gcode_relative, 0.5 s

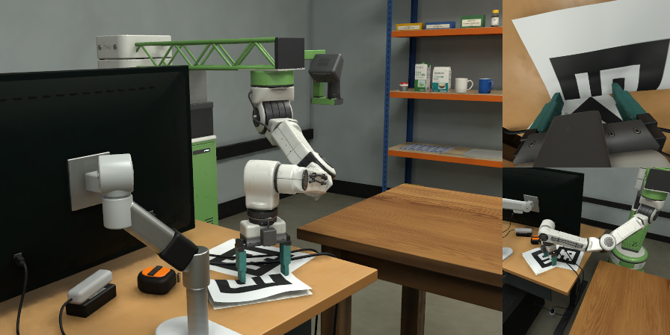R 700 -512 753, 0 0 -100, -51 -86 0, 94. Camera 1476 -1463 1250, -63 75 -20, 76 64 -2

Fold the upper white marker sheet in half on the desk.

G91 G1 X-14.5 Y-23.7 Z25.1 A0.0 B0.0 C0.0 S94.0
